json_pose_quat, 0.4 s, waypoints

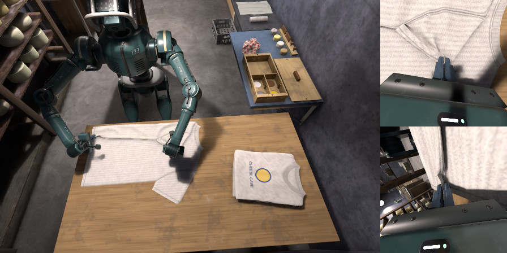R 369 -288 25, -74 0 -67, 67 1 -74, 4. L 499 214 34, -44 0 -90, 19 98 -10, 4. Base. Camera 983 295 1060, -52 2 -85, 7 100 -3
{"right": {"position": [0.369, -0.288, 0.025], "rotation": [0.289, -0.644, -0.647, 0.287], "gripper": 0.004}, "left": {"position": [0.499, 0.214, 0.034], "rotation": [0.225, -0.107, -0.968, 0.027], "gripper": 0.004}, "base": [0.000, 0.000, 0.000]}

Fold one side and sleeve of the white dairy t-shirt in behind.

{"right": {"position": [0.370, -0.288, 0.024], "rotation": [0.289, -0.645, -0.647, 0.286], "gripper": 0.006}, "left": {"position": [0.500, 0.214, 0.030], "rotation": [0.223, -0.107, -0.969, 0.025], "gripper": 0.005}}
